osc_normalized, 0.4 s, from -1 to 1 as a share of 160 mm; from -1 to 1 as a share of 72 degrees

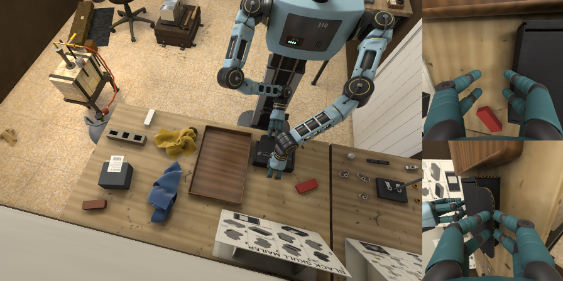R 373 -16 51, 82 2 -57, -57 0 -83, 0, tips 19 -11 128, 19 6 131, -19 6 131, -19 -10 128. L 564 1 62, 18 1 -98, -98 -2 -18, 36, tips 18 26 131, 19 -26 131, -19 -27 131, -19 26 131. Base. Camera 969 -183 1054, -44 -12 -89, -24 97 -1

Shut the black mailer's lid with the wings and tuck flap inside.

[-0.005, -0.001, 0.060, -0.007, 0.098, 0.000, 1.00, 0.000, 0.006, -0.006, 0.000, -0.004, -0.016, 0.000, -0.013, -0.017, 0.000, 0.006, -0.012, 0.000, 0.000, 0.000, 0.000, 0.000, 0.000, 0.26, 0.000, 0.007, -0.002, 0.000, 0.000, 0.000, 0.000, 0.000, 0.000, 0.000, 0.007, 0.005, 0.000, 0.000, 0.000]
